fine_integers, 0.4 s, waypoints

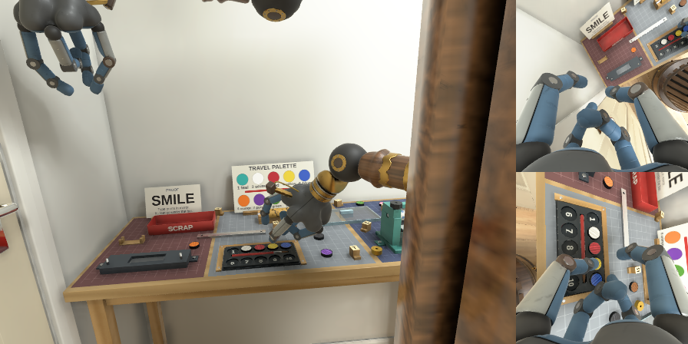R 517 30 49, 52 39 -76, 60 -80 0, 30, tips 0 -22 179, 50 0 179, 0 27 179, 26 0 113. L 541 433 448, 39 0 -92, 0 -100 0, 30, tips 0 22 179, 50 0 179, 0 -27 179, 26 0 114. Camera -128 247 402, 94 -25 -25, -27 -96 -6
51703,2963,4910,-26148,-8750,-9667,2954,0,-2195,17875,4984,2,17894,-10,2718,17873,2588,1,11349,54134,43345,44838,30780,-52,6193,2963,0,2214,17873,4952,0,17936,-13,-2709,17865,2597,0,11364

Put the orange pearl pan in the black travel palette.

55649,11223,6192,-22162,-14150,-8406,2949,0,-2174,17909,4954,2,17886,-10,2706,17876,2589,1,11365,54146,43357,44826,30775,-48,6186,2905,0,2176,17927,4943,0,17942,-13,-2699,17868,2575,0,11375
